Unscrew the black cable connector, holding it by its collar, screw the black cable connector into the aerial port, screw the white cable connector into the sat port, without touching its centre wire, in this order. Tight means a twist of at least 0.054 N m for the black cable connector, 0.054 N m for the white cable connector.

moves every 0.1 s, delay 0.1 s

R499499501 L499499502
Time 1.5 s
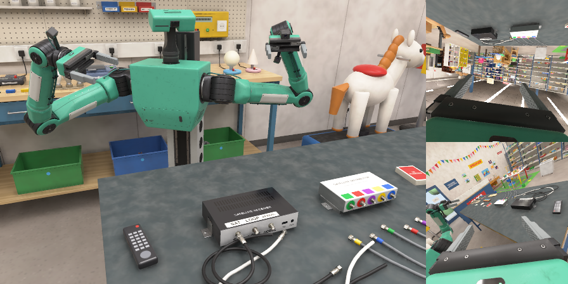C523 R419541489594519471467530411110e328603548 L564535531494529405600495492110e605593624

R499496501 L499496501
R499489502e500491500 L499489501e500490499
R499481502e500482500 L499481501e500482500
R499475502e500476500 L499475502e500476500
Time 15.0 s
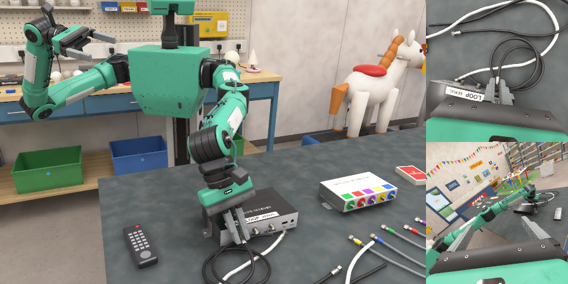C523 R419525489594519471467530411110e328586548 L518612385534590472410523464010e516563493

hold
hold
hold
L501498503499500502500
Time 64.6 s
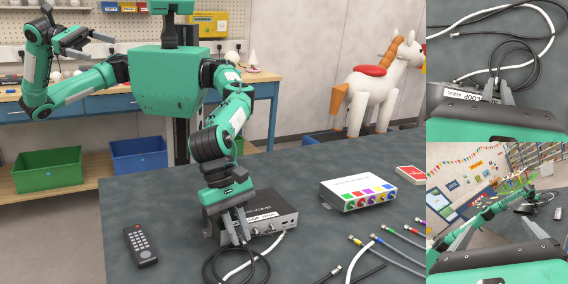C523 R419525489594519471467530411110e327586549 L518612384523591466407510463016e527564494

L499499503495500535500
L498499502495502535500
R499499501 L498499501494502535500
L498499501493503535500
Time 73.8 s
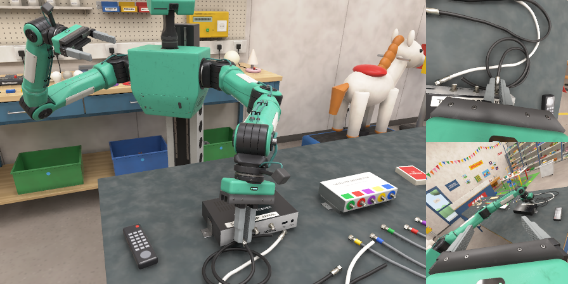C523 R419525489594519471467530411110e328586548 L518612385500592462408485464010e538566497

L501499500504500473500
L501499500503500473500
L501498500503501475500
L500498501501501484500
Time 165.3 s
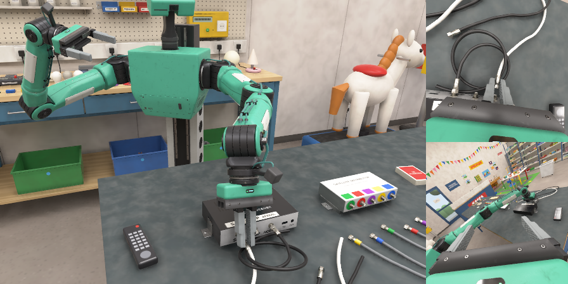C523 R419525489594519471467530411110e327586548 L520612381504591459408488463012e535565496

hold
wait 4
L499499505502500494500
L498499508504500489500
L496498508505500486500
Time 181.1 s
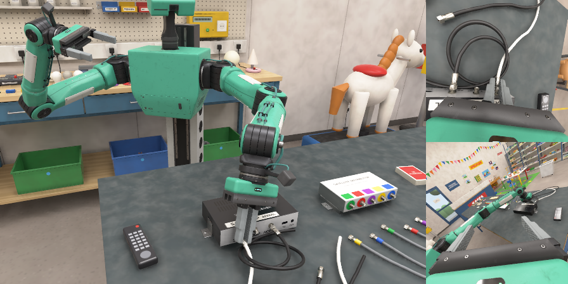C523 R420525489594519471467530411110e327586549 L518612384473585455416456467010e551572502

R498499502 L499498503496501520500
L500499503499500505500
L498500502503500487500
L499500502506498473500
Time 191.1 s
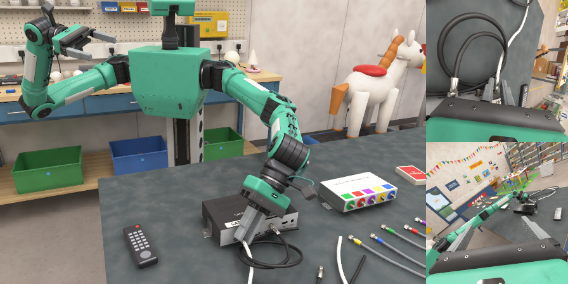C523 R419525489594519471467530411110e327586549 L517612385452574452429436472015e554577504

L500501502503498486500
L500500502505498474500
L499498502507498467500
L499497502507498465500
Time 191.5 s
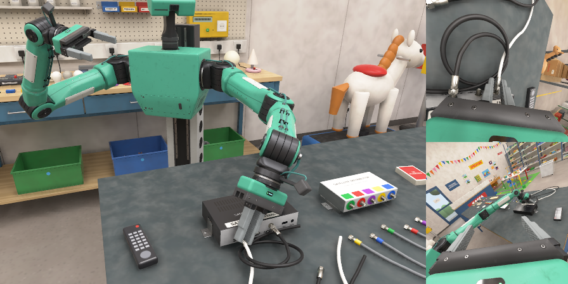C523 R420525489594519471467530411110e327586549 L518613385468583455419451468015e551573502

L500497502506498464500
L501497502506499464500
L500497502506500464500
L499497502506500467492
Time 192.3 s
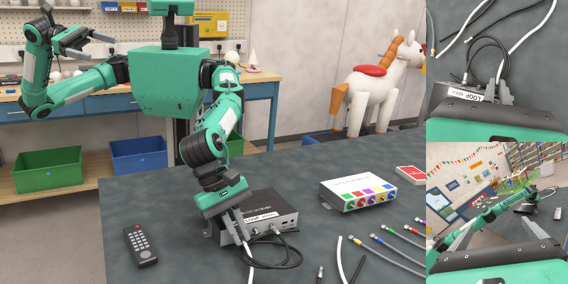C523 R419525489594519472467530411110e327586548 L518612384542586471412531465010e513564493

L499500504497500514500
Re502501499 L499500504495500527500e552498504
L499500504494500534500
L499500504494500535500
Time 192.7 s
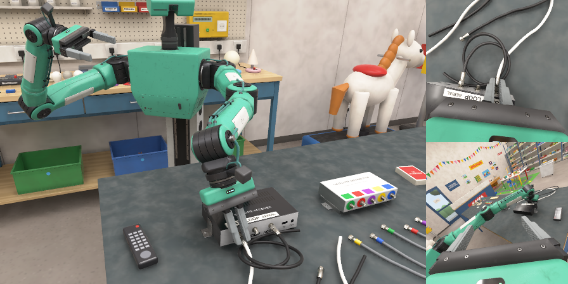C523 R420525489594519471467530411110e327586548 L518612384519592465407506463010e533563495

L498500503494501535500
R498499501 L498499503494502535500
L498499503494503534500
L498499503494503532505
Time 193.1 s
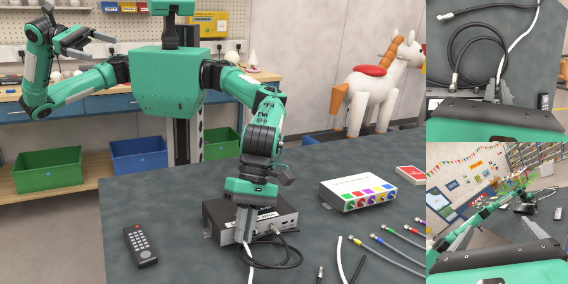C523 R419525489594519471467530411110e327586549 L518612384473585455416456467010e551573502

L499498503496502520500
hold
L499499502500500501500
R499499502 L500500502501499498500
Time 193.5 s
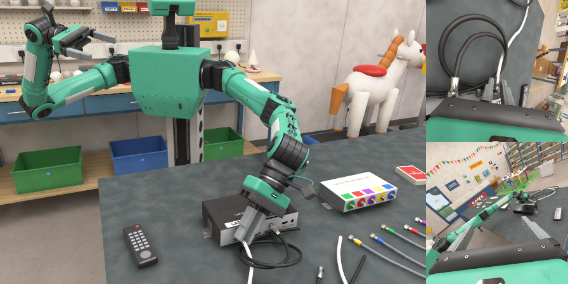C523 R419525489594519471467530411110e327586549 L518612385453574452428436472015e554577504

L500500502503498487500e488484492
L500500503505498474500
L499498503506498466500
L500498502507498464500
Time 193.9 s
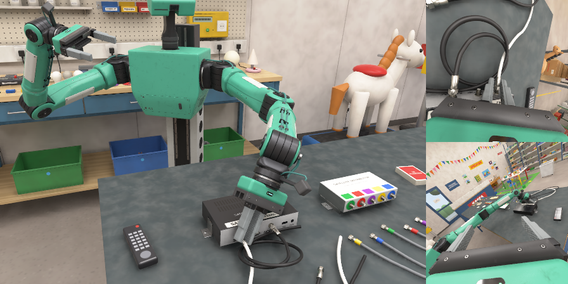C523 R419525489594519471467530411110e327586549 L518613385473585456416456467015e548569500

L500497501507498464500
R500500501 L501497502506498465500
L500497502506500464500
L500497502506500466492
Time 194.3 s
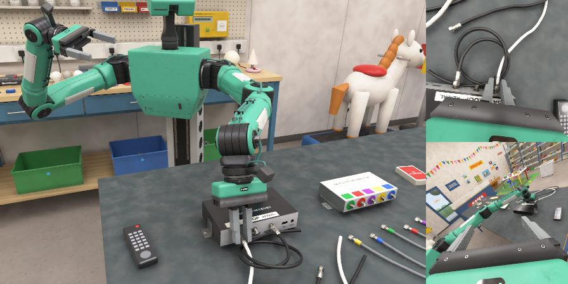C523 R419525489594519471467530411110e327586549 L518613385513593465407499463015e533564495

L499496503504500478500
L499497504
hold
R502498502 L500499504499500503500
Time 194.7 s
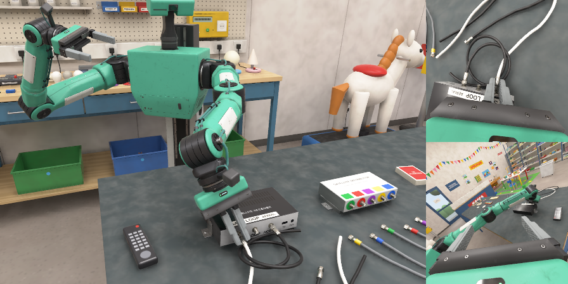C523 R419525489594519472467530411110e327586549 L518612385542586471412531465010e513563493

L500499503497500514500
L499500503495500527500
R501499502 L499500504494500534500
R500499502 L499500503494500535500e551510510
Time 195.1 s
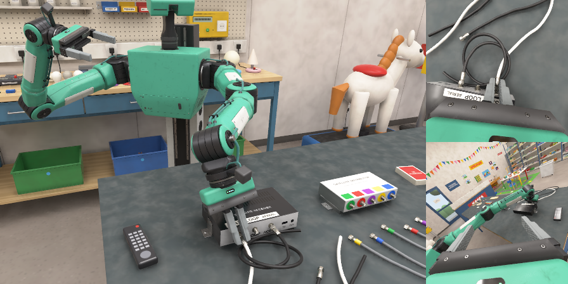C523 R419525489594519471467530411110e327586548 L518612384519592465407506463010e533564495

L499499503494501535500
L498499503494502535500
L498499503494502534500
R499499502 L498498503494503531505
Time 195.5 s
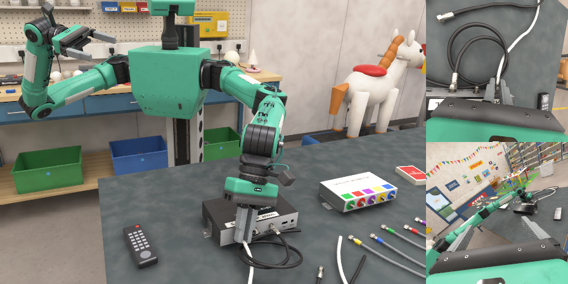C523 R420525489594519471467530411110e327586548 L518612384472585456416456467010e551572502

L499498503496502520500
L500499502499500505500
L499500502503499487500
L499501502506498474500
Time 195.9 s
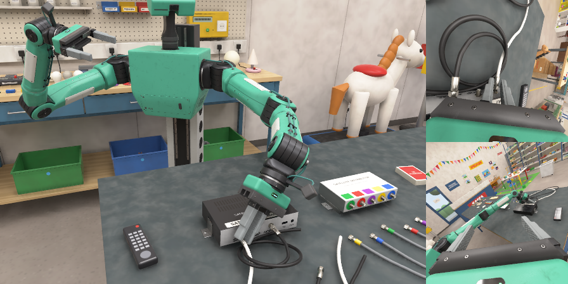C523 R419525489594519471467530411110e327586549 L518612385455576452427438471015e553575503

L499499502507497467500
L501498502507497464500e455474484
L501497502506498464500
L501497502506499464500
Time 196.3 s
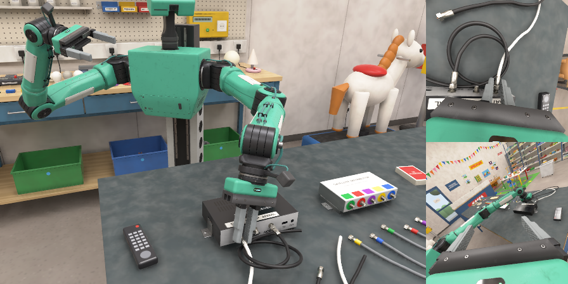C523 R419525489594519471467530411110e327586548 L518613385496592461409481464015e539565497

L501498502507500464500
L500497502506501466492
L499496503504500478500
L499496503501500491500
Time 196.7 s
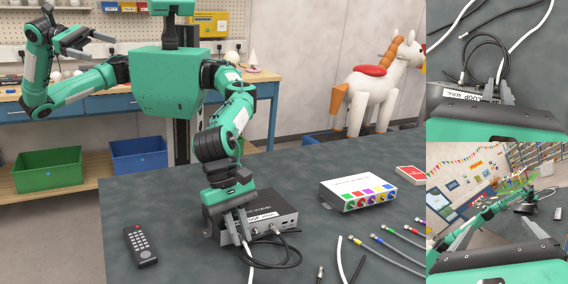C523 R419525489594519471467530411110e327586548 L518613385539587470411528465011e514564493

hold
L500497504
R500499502
L499497504
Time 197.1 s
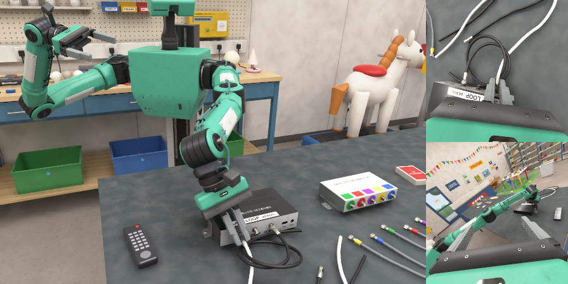C523 R419525489594519471467530411110e327586549 L518613385542586471412531465010e513564493

hold
hold
L499498503497500514500
L498498503495500528500
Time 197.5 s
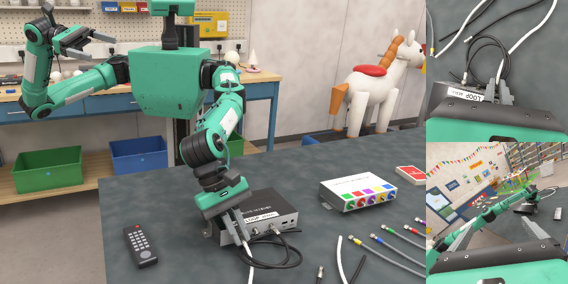C523 R419525489594519472467530411110e327586548 L518613385536588470410524464010e518563493

Re502501499 L499498504494500534500e559503507
L499498504494500535500e552509510
L498498503494501535500e545515512
L498498503494502535500
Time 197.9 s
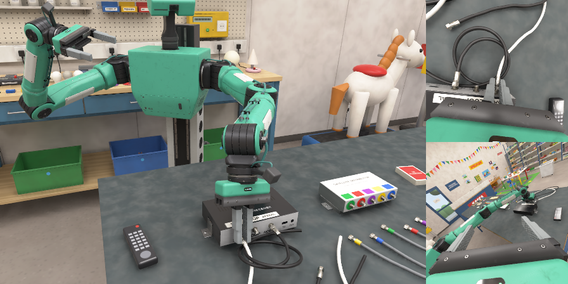C523 R419525489594519471467530411110e327586548 L518613385495592461409480464010e538565496

L498498503493502534500
L499498503493502532505
L500497503496502520500
R498499502
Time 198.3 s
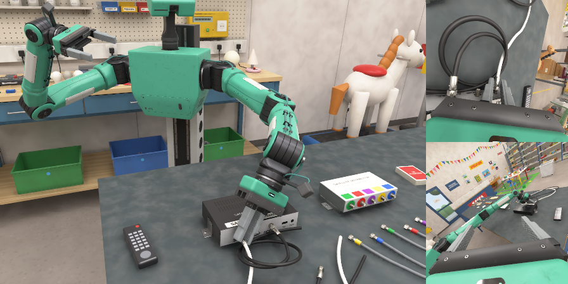C523 R420525489594519471467530411110e327586548 L518612385453574453428436472015e554576503

L499499502
L499500502501500498500
L499500502503499486500
L500500502505497474500
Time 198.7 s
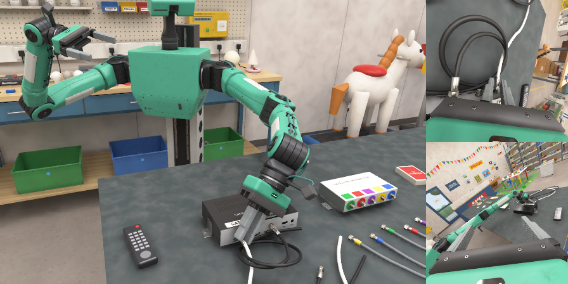C523 R420525489594519472467530411110e327586548 L518613385458578454424442470015e553575503

L499498502506497466500
L500498502507498465500
L500497502507498465500
L501497502507499464500
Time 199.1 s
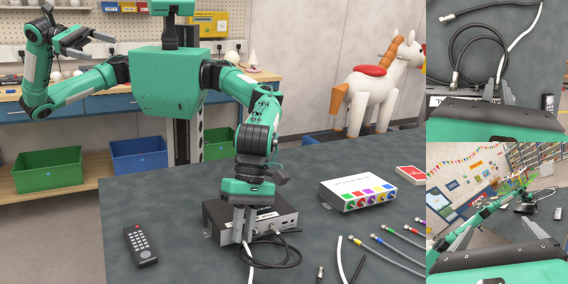C523 R419525489594519471467530411110e327586548 L518613385501593463408487464015e538566496

L500497502506500464500
L499497503506500467492
L500497503504500478500
R500499501 L499497504
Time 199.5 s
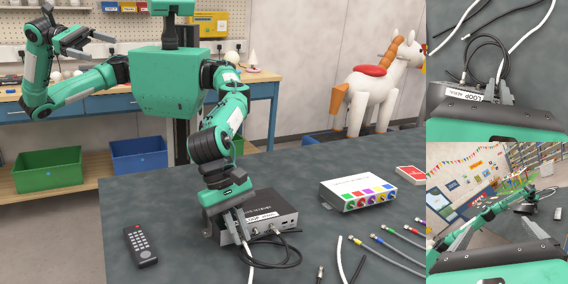C523 R419525489594519472467530411110e327586548 L518612385541587472412530464011e511564493

hold
L500498504499500503500
R500499502 L500499503497500514500
Re502501499 L499500503495500527500e559497504
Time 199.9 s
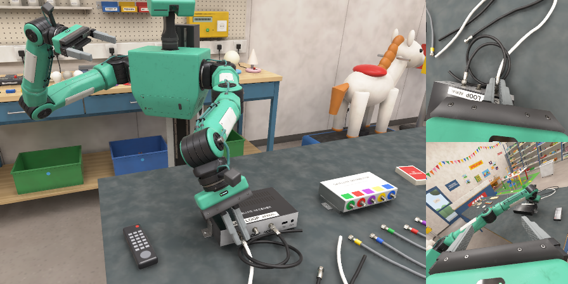C523 R419525489594519471467530411110e327586548 L518612385536589471410524464010e517563493

L500500503493500534500
L499500503493500535500
L499500503494501535500
L498500503494502535500
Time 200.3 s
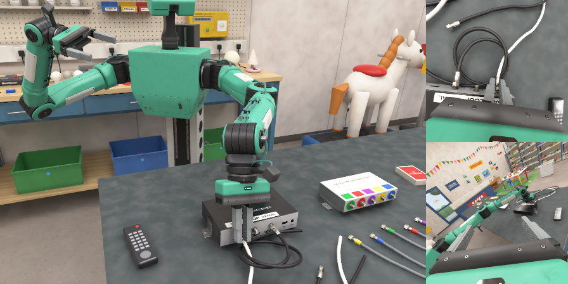C523 R419525489594519471467530411110e327586548 L518612385490591460410474465010e543567498

R499499502 L498499502494503534500
L498499502494503532510
L499499502496501520505
L500499502498500507500
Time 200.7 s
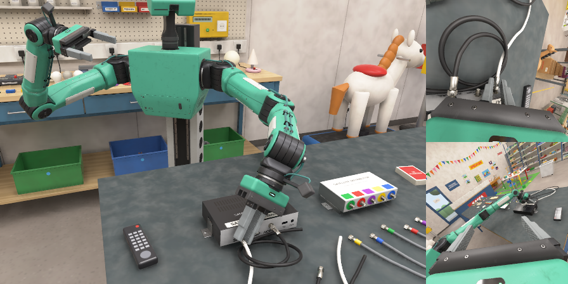C523 R420525489594519471467530411110e327586548 L518612385453574453428436471020e554577503

hold
L500500502501500497500
L500500502504499486500
L499500502506498474500
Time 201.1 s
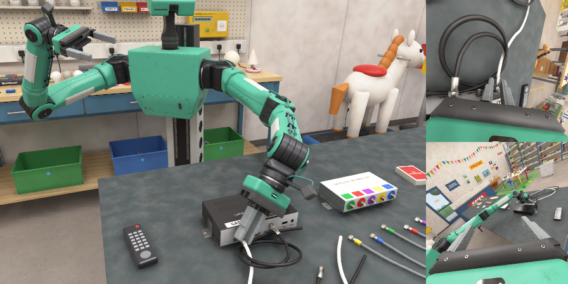C523 R420525489594519472467530411110e327586548 L518613385458578454424442470015e552575503

L498498503506497467500e466471484
L500497503506498464500
L501497502506498464500
L501499502507499465500
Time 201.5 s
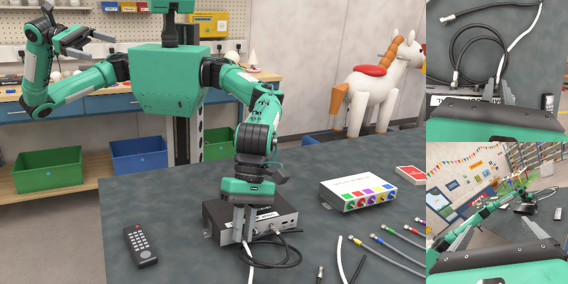C523 R419525489594519471467530411110e327585549 L518612385496592461409481464015e543566498

L500498501507500465500
L500497502506501467492
L499496504504500478500
L499497505501500491500
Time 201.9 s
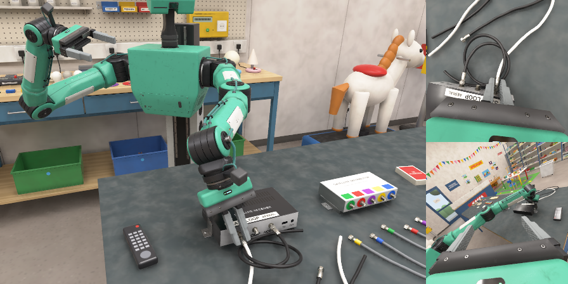C523 R419525489594519472467530411110e327586549 L518612384540587471411529465011e512563493

L499498505500500498500
L500498505499500502500
R500499502 L499499504497500514500
L499500504495500527500
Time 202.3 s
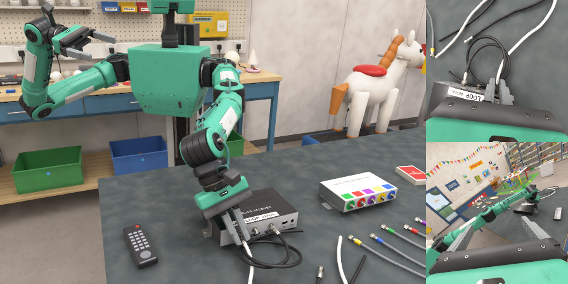C523 R419525489594519471467530411110e327586549 L518612384536588470410524464010e518562493

L499500504494500535500
L499500504494500536500e553511509
L498500504494501535500
R498499501 L498500503494502535500
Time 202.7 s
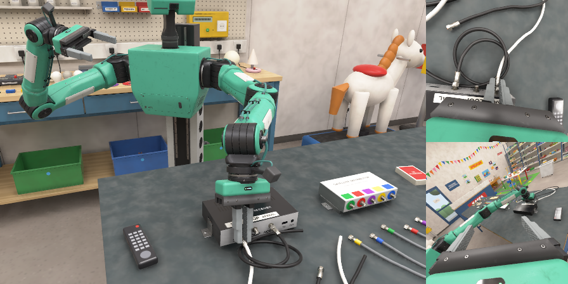C523 R420525489594519471467530411110e327586548 L518612384490591459410474465010e543567498

L498499503494503535500
L498499503494503532505
L499498503496502520500
hold
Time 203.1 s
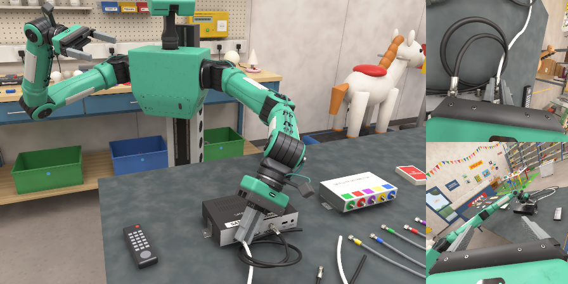C523 R419525489594519471467530411110e327586548 L518612385453574453428436472015e554577504

hold
L499500502501500498500
L499500502504499486500
L500500503506497473500
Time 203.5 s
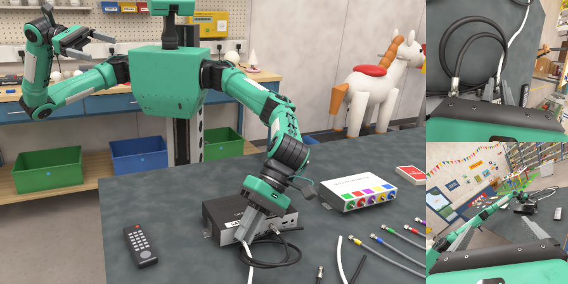C523 R420525489594519472467530411110e327586548 L518613385458578454424442470015e553575503

L499497503506497466500
L500497502506498465500
L500497501507499465500
L500498502507499465500
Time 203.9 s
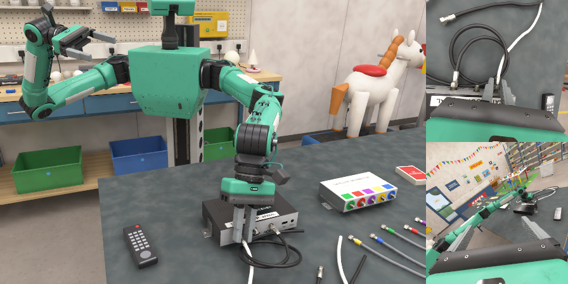C523 R419525489594519471467530411110e327586548 L518613385501593463408487464015e538566496

L500497502506500464500
R500499502 L500496503506500466492
L499496503504500478500
hold
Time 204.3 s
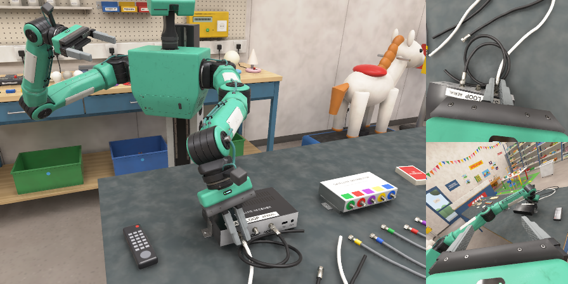C523 R419525489594519472467530411110e327586548 L518612385541587472411530465011e511564493

hold
L500498504499500503500
L499499504497500514500
Re501501499 L499500504495500527500e563498504
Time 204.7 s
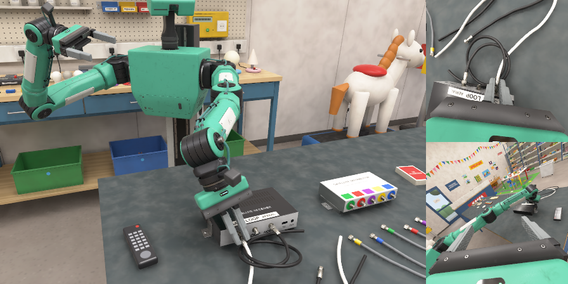C523 R419525489594519471467530411110e327586548 L518612385535589470410524464010e517563493

L500500504493500534500e566502507
L499500504494500535500
R499499501 L498500503494501535500
L498500503494502535500
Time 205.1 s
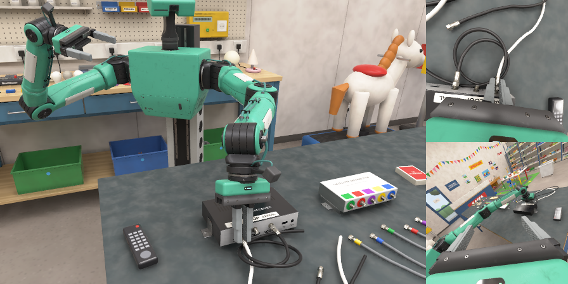C523 R419525489594519471467530411110e327586548 L518612385490591460410474465010e543567498

L498500503494502534500
L498499503494503532510
L499499503496502520505
hold
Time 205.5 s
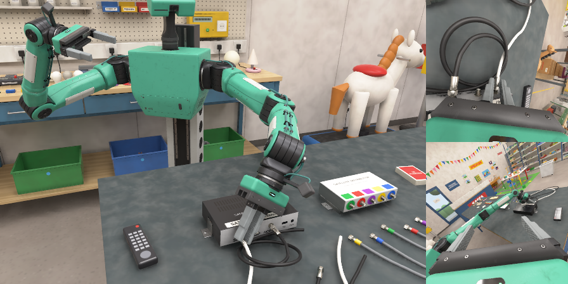C523 R420525489594519471467530411110e327586548 L517612385454575453428437472019e553575503

L499500502
L499500502501500498500
L499501502503499486500
R499499502 L500500502506498473500
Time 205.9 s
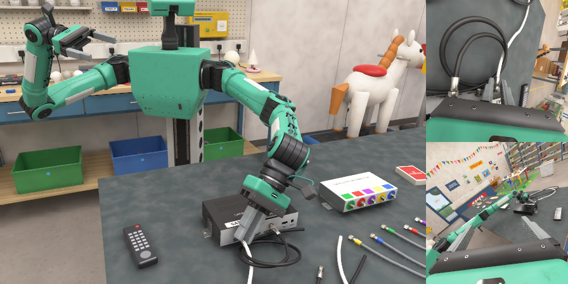C523 R420525489594519472467530411110e327586548 L518613385458578454424442470015e553575503

L499498503507497466500
L500498502507497465500e455473484
L501499502506498464500
L501497502506499464500
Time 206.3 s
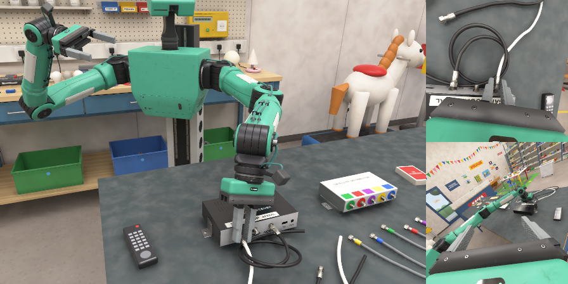C523 R419525489594519471467530411110e327586548 L518613385501593463408487464015e538565497

L501498502507500464500
L500497502506500467492
L499496503504500478500
hold
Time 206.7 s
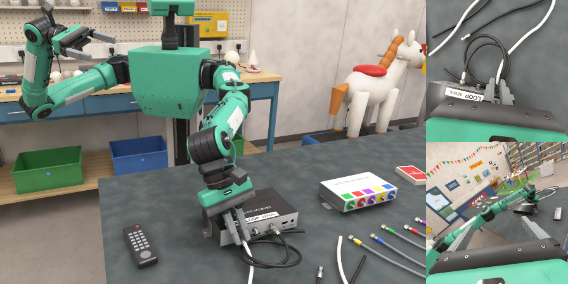C523 R419525489594519472467530411110e327586548 L518612385541587472411530465011e512563493

hold
R502499502 L500498504
hold
R499499501 L499498504
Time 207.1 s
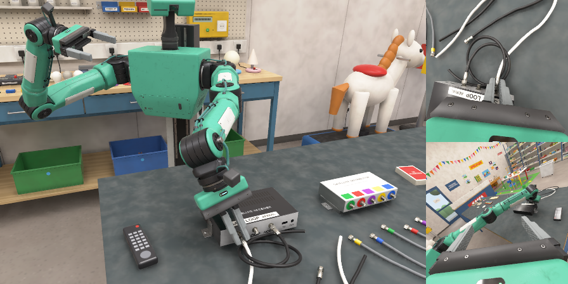C523 R420525489594519471467530411110e327586548 L518612385542586472412531465010e510563493

R499499501
hold
L499498504499500502500
L499499504497500514500
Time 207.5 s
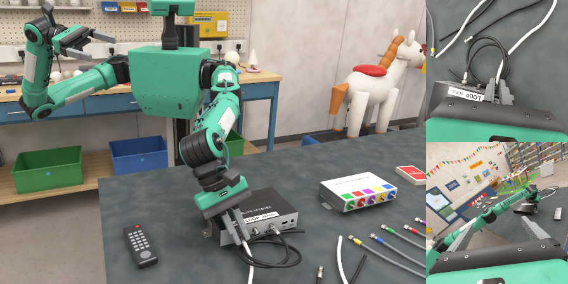C523 R419525489594519471467530411110e327586548 L518612385541587472412530464010e512563493

L499499504495500527500
L499500504494500534500
L499499503494500535500e552510510
L498499503494501535500
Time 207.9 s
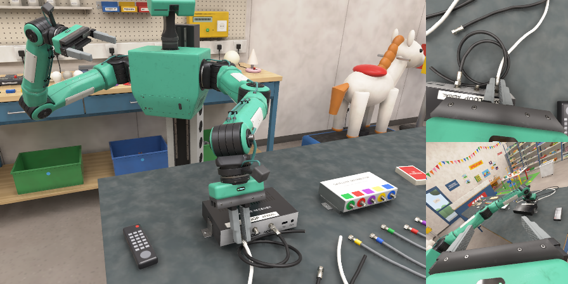C523 R420525489594519471467530411110e327586548 L518612385507593464407493463010e532564495

L498499503494502535500
L498499503494503535500
L498499503494503532510
L499498502496502520505
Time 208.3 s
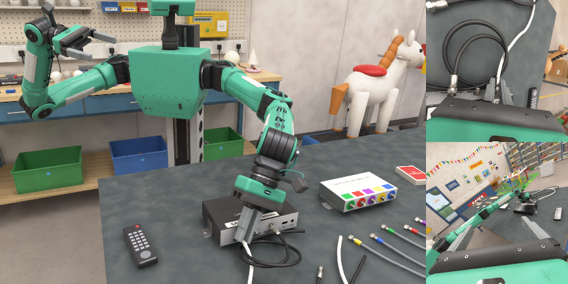C523 R420525489594519471467530411110e327586548 L518612385461580455422445470012e551572501

R498499502 L500500502500500505500
L499501502503499488500
L500500502506498474500
L500498503506497467500
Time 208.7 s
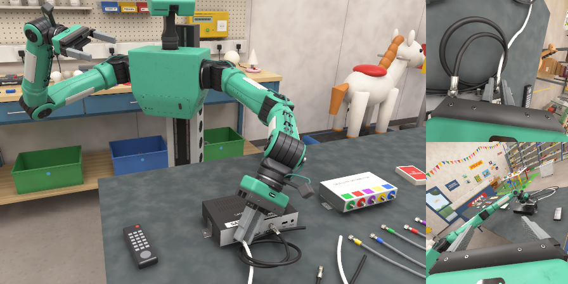C523 R419525489594519472467530411110e327586548 L517613385466583457419450469015e550572501

Re501500499 L501498503506497466500e458474485
L501498502506498465500
L500497502506499465500
L500498502506500465500
